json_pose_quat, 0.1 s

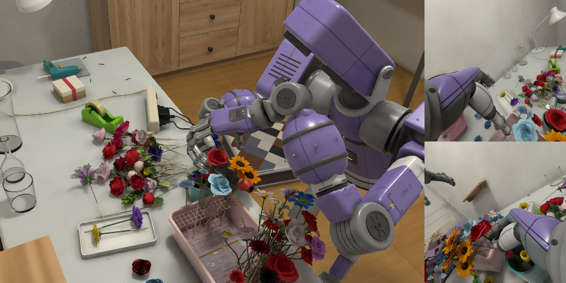R 309 -270 836, 25 93 -26, 97 -25 6, 1, tips 15 38 125, 24 55 126, 7 55 125, -10 40 64. L 425 -161 1051, 0 -30 -95, -73 66 -20, 96, tips 15 12 123, 21 -106 124, 4 -106 125, -13 -107 122. Base. Camera 1058 392 1737, -58 -52 -63, -70 71 6
{"right": {"position": [0.309, -0.270, 0.836], "rotation": [0.352, -0.616, -0.503, -0.494], "gripper": 0.001, "thumb": [0.015, 0.038, 0.125], "index": [0.024, 0.055, 0.126], "middle": [0.007, 0.055, 0.125], "ring": [-0.010, 0.040, 0.064]}, "left": {"position": [0.425, -0.161, 1.051], "rotation": [0.061, 0.391, -0.908, 0.139], "gripper": 0.096, "thumb": [0.015, 0.012, 0.123], "index": [0.021, -0.106, 0.124], "middle": [0.004, -0.106, 0.125], "ring": [-0.013, -0.107, 0.122]}, "base": [0.000, 0.000, 0.000]}

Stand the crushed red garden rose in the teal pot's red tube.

{"right": {"gripper": 0.003, "middle": [0.007, 0.056, 0.125]}}
